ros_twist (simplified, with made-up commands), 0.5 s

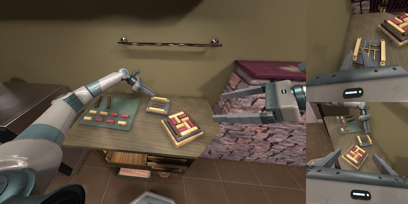R 475 -167 1098, 35 68 -64, 92 -39 8, 128. L 761 180 892, 24 -72 -65, -95 -32 1, 31. Base. Camera 137 20 1367, 73 18 -66, 24 -97 0

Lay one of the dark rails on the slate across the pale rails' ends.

right_twist: {linear: {x: 0.000, y: 0.001, z: 0.000}, angular: {x: 0.00, y: 0.00, z: 0.00}}
right_gripper: {position: 0.128}
left_twist: {linear: {x: -0.055, y: 0.196, z: 0.001}, angular: {x: 0.02, y: 0.04, z: 0.74}}
left_gripper: {position: 0.031}
cmd_vel: {linear: {x: 0.000, y: 0.000}, angular: {z: 0.000}}
